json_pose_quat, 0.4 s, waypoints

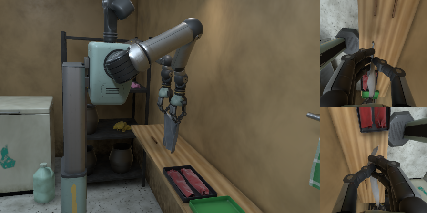R 441 51 276, 0 2 -100, -100 -1 0, 0, tips 0 -5 144, 23 -4 144, 0 10 149, -23 -1 144. L 442 270 275, 1 -2 -100, 100 0 1, 0, tips 0 6 143, 23 -6 144, 0 -11 147, -23 -8 146. Base. Camera -122 -1311 691, 31 92 -23, 95 -30 6
{"right": {"position": [0.441, 0.051, 0.276], "rotation": [0.009, -0.710, 0.704, 0.009], "gripper": 0.000, "thumb": [0.000, -0.005, 0.144], "index": [0.023, -0.004, 0.144], "middle": [0.000, 0.010, 0.149], "ring": [-0.023, -0.001, 0.144]}, "left": {"position": [0.442, 0.270, 0.275], "rotation": [0.010, 0.707, 0.707, -0.004], "gripper": 0.000, "thumb": [0.000, 0.006, 0.143], "index": [0.023, -0.006, 0.144], "middle": [0.000, -0.011, 0.147], "ring": [-0.023, -0.008, 0.146]}, "base": [0.000, 0.000, 0.000]}

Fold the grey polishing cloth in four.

{"right": {"position": [0.400, 0.051, 0.265], "rotation": [0.019, -0.705, 0.709, 0.018], "thumb": [0.000, 0.002, 0.141], "index": [0.023, -0.003, 0.144], "middle": [0.000, -0.002, 0.145], "ring": [-0.023, 0.000, 0.145]}, "left": {"position": [0.401, 0.270, 0.263], "rotation": [0.022, 0.704, 0.709, -0.018], "thumb": [0.000, 0.002, 0.141], "middle": [0.000, -0.004, 0.145], "ring": [-0.023, -0.006, 0.144]}, "base": [0.000, -0.001, 0.000]}
